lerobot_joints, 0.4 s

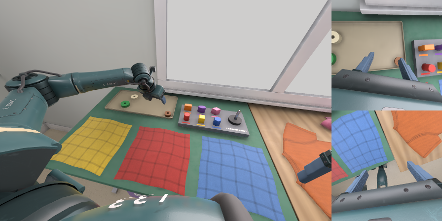R joints 106 69 -89 131 -75 98 -117, 328 -257 965, 0 0 -100, 0 -100 0, 110. L joints 81 59 -85 102 -116 66 44, 561 286 872, 50 -3 -87, -7 -100 -1, 70. Torso joints 315. Base. Head 24 41. Camera 106 35 1250, 69 31 -66, 41 -91 0
{"right_j1.pos": 106.0, "right_j2.pos": 69.0, "right_j3.pos": -89.2, "right_j4.pos": 130.5, "right_j5.pos": -75.3, "right_j6.pos": 98.1, "right_j7.pos": -117.3, "right_grip.pos": 100, "left_j1.pos": 80.6, "left_j2.pos": 58.8, "left_j3.pos": -84.7, "left_j4.pos": 102.4, "left_j5.pos": -115.9, "left_j6.pos": 65.8, "left_j7.pos": 43.9, "left_grip.pos": 63, "t1.pos": 314.6, "forward.pos": 0.0, "left.pos": 0.0, "turn_left.pos": 0.0, "pan.pos": 24.1, "tilt.pos": 41.2}

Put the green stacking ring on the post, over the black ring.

{"right_j1.pos": 106.2, "right_j2.pos": 68.9, "right_j3.pos": -89.1, "right_j4.pos": 130.4, "right_j5.pos": -75.1, "right_j6.pos": 98.3, "right_j7.pos": -117.3, "right_grip.pos": 100, "left_j1.pos": 79.9, "left_j2.pos": 68.6, "left_j3.pos": -86.8, "left_j4.pos": 98.8, "left_j5.pos": -110.3, "left_j6.pos": 58.2, "left_j7.pos": 31.6, "left_grip.pos": 63, "t1.pos": 313.2, "forward.pos": 0.0, "left.pos": 0.0, "turn_left.pos": 0.0, "pan.pos": 24.1, "tilt.pos": 41.2}
